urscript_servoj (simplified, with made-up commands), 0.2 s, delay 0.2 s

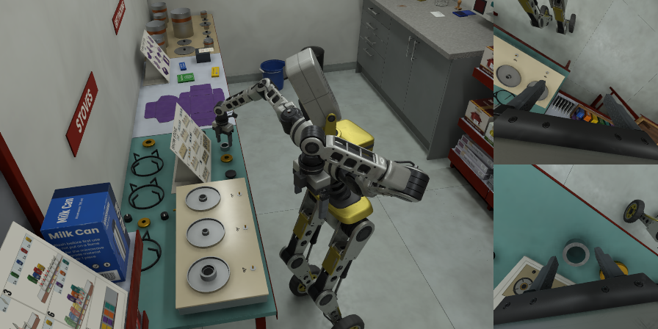R joints 74 103 -110 66 110 -60 -69, 175 -702 45, 0 0 -100, -43 90 0, 69. L joints 163 53 -125 94 -49 115 -143, 329 311 490, 0 0 -100, 0 100 0, 110. Torso joints 431. Base. Camera 832 1004 1285, -33 -72 -61, -89 46 -6
right: servoj([1.2892, 1.7915, -1.9113, 1.1454, 1.9184, -1.0488, -1.1994])
right: rq_move(94)
left: servoj([2.8436, 0.9334, -2.1733, 1.6376, -0.8468, 2.0120, -2.4971])
left: rq_move(0)
set_torso([0.431])
set_base([0.000, 0.000, 0.0000])

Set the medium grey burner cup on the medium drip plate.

right: servoj([1.2751, 1.7341, -2.0112, 1.0986, 2.0083, -0.9610, -1.2346])
set_base([0.000, 0.000, 0.0002])
